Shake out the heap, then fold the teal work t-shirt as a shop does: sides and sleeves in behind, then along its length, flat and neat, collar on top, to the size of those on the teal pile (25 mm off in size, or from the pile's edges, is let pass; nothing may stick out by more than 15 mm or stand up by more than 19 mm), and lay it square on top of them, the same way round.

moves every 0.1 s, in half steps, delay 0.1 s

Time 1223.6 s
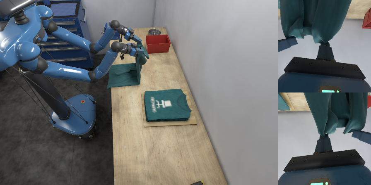C554 R508699484578547540454500589004e413733447 L504699514586547480522500597003e401731529

R463498489503500492500 L463498489498500492500
R458516492502500495500 L457516490499500494500
R454526493503500496500 L454526491500500496500
R454528491503500496500 L454528493500500496500
R452526492 L454526493
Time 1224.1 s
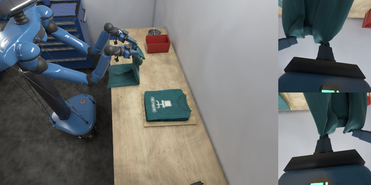C554 R497702481581541542454500589004e407742445 L493702511589541480522499598003e394740527

R453524494501500497500 L454524493499500498500
R455524495 L454524493499500498500
R455524495502500499500 L454524493499500498500
R455524495501500497500 L454524493499500498500
R455524495 L456524492498500496500
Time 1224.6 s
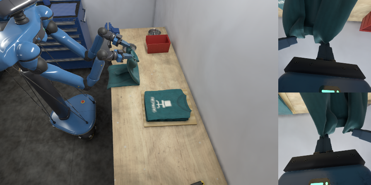C554 R484708479582539542454500589004e397752443 L481708510590539480522500598003e384751526

R455522495501500497500 L456522492
R456522492 L455522495500500496500
R456524492501500497500 L455524495
R455526495503500496500 L455524495498500496500
R456526497503500496500 L457524494498500496500
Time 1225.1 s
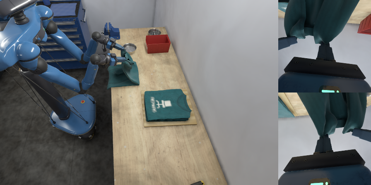C554 R472715478583536542454500589004e385761441 L468715508591536480522499598003e372760526

R458526496503500496500 L457526494498500496500
R457526494 L457526494500500496500
R457526494501500497500 L457528494500500496500
R457528494502500495500 L458528496498500496500
R460528495502500495500 L460528495498500496500
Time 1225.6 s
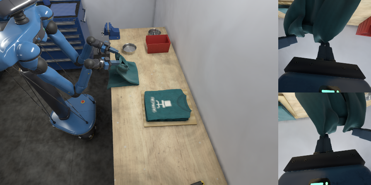C554 R460723476584532543454500589004e370769437 L456723507593532480522500598003e358768527

R460530495502500495500 L460530495500500496500
R460532495 L462532494500500496500
R462532496503500496500 L462532496497500495500
R464534495503500496500 L464534495497500495500
R467536496502500495500 L467536496500502496500
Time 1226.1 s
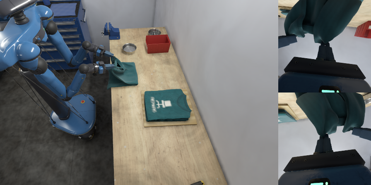C554 R449731475585528544454500589004e351774431 L446731505594528479522500598003e340773529

R470538497502500495500 L470538497500502496500
R471540496502500495500 L470540497499500494500
R471542494502500495500 L471542496
R471542496503500496500 L471542496498500496500
R473542495503500496500 L471542496497500495500
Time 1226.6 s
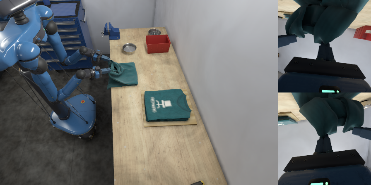C554 R440744474587523544454500589004e328774422 L437744504595523479522500598003e317775535

R474544497502500495500 L474544497499500494500
R472544498502500495500 L474544497499500494500
R474542497503500496500 L476542496497500495500
R478544495505500496500 L479544497497500495500
R480546496504500494500 L481546498499500494500
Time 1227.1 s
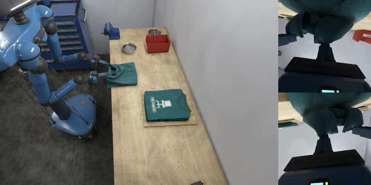C554 R434754473587518545454500589004e316771416 L430754503596518479522500598003e304773539

R483548497502500495500 L484548499500500496500
R486548498502500495500 L487548500499500494500
R490546498502500495500 L488546499499500494500
R493538499502500495500 L491538500497500495500
R496528500503500496500 L496526500498500496500
